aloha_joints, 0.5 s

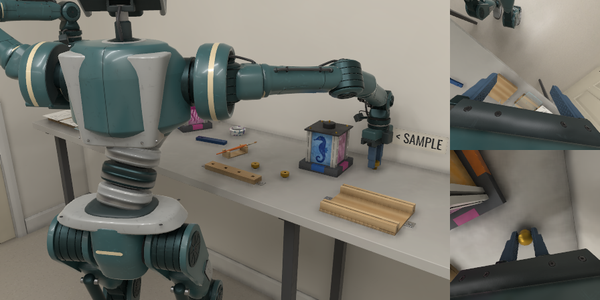R joints 90 70 -121 49 -70 67 -77, 414 -654 21, 0 -2 -100, 79 -62 1, 27. L joints -19 121 32 115 121 -86 38, 367 319 285, 0 0 -100, 0 100 0, 110. Torso joints 374. Base. Camera -944 -407 562, 92 16 -35, 17 -99 -1
[-0.325, 2.112, 0.554, 2.015, 2.104, -1.501, 0.663, 1.00, 1.568, 1.228, -2.105, 0.863, -1.220, 1.168, -1.337, 0.24, 0.374, 0.000, 0.000, 0.000]

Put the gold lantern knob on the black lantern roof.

[-0.325, 2.111, 0.554, 2.015, 2.104, -1.501, 0.663, 1.00, 1.779, 1.314, -2.067, 1.002, -1.373, 1.354, -1.276, 0.17, 0.374, 0.000, 0.000, 0.000]
